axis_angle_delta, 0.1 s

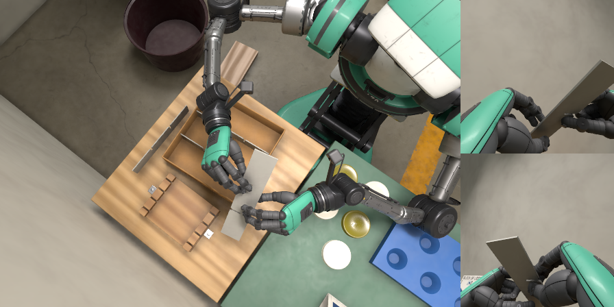R 591 -135 318, 29 90 -32, 73 1 68, 0, tips 15 39 124, 24 53 126, 6 54 125, -10 41 58, -22 41 52. L 616 -101 286, 45 -83 -33, -77 -17 -61, 21, tips 15 -28 125, 23 -64 126, 6 -65 125, -10 -40 66, -22 -39 60. Base. Camera 678 -101 990, -18 -15 -97, -60 80 -1

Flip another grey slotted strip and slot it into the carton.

right position: 0.0 0.0 0.0; thumb: 0.1 0.9 -0.3; index: -0.1 -0.4 -0.2; middle: 0.0 -0.4 -0.2; ring: 0.0 0.0 0.0; little: 0.0 0.0 0.0
left position: 0.0 0.0 0.1; rotation: -0.05 -1.00 0.04 0.1; gripper: 1.1; thumb: 0.0 -0.7 0.0; index: 0.0 0.5 0.0; middle: 0.0 0.5 0.0; ring: 0.0 0.0 0.0; little: 0.0 0.0 0.0
base: 0.0 0.0 0.0
